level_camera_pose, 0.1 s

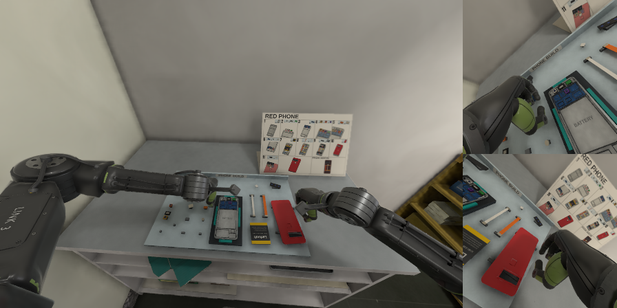R 241 487 300, -1 100 1, -7 -1 100, 5, tips 17 33 106, 18 61 108, 6 44 75, -10 40 66, -21 39 60. L -72 508 368, 0 100 0, -6 0 -100, 5, tips 17 -32 106, 18 -62 107, 6 -44 74, -10 -40 66, -22 -39 60. Base. Camera 558, 0 61 79, 100 0 0
R560622325499600501493499600005t500500500i500500500m500500500r500500500l500500500 L482627342500600500494500400005t500500500i500500500m500500500r500500500l500500500 B500500500

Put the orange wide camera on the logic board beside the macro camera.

L471627342500600500494500400006t500501500r499500500
